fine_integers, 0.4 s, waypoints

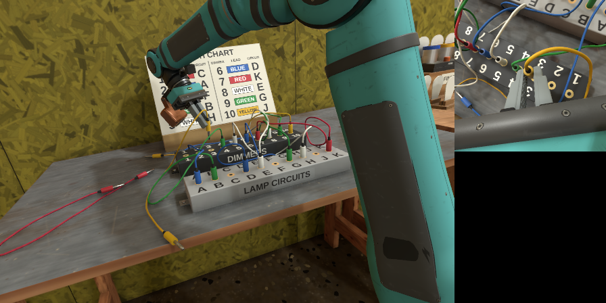R 654 50 131, -54 -22 -81, -39 92 1, 12. Camera 4 355 312, 81 -46 -36, -53 -84 -11
65446,4997,13074,5009,-24764,1534,1169

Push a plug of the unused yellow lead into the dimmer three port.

65564,5019,10461,5302,-24085,1833,18
